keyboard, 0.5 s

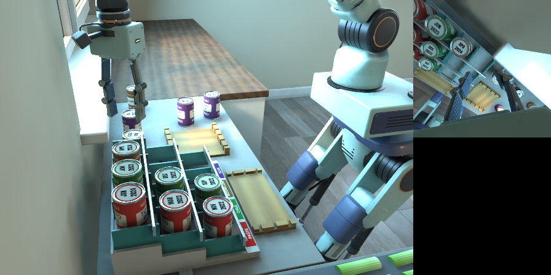R -177 316 705, 1 100 -1, -93 1 36, 60. Base. Camera 1299, 0 48 88, 100 0 0

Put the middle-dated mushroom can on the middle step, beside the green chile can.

> a7 f10 w49 q41
